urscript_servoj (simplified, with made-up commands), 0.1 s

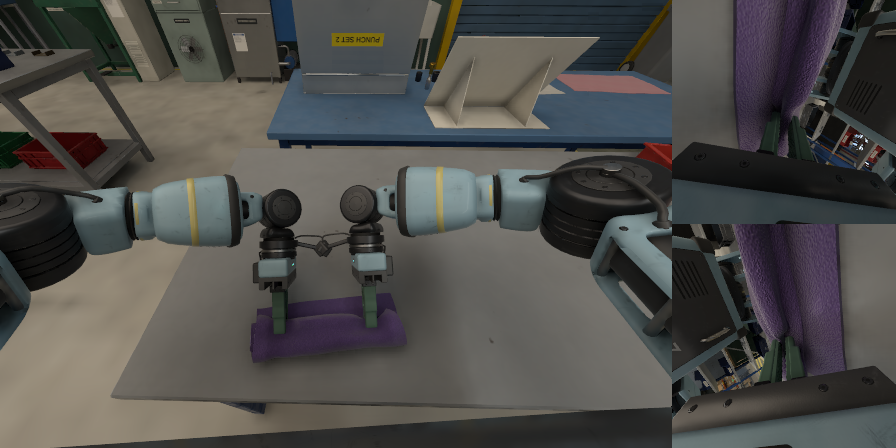R joints 115 18 -110 84 135 -93 -31, 364 -75 34, -79 -1 -61, 61 1 -79, 7. L joints 114 20 -108 86 132 -94 -29, 365 88 31, -78 0 -63, -63 -1 78, 13. Torso joints 377. Base. Head -3 48. Camera 203 -4 477, 67 -3 -74, -5 -100 0
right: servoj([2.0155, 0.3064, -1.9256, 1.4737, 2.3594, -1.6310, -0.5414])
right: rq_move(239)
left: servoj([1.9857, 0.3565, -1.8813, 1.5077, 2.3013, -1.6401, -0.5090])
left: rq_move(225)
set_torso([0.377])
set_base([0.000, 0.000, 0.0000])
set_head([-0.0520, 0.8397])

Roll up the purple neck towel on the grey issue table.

right: servoj([2.0098, 0.3007, -1.9275, 1.4565, 2.3554, -1.6366, -0.5483])
right: rq_move(238)
left: servoj([1.9835, 0.3540, -1.8813, 1.4995, 2.2975, -1.6409, -0.5139])
left: rq_move(238)
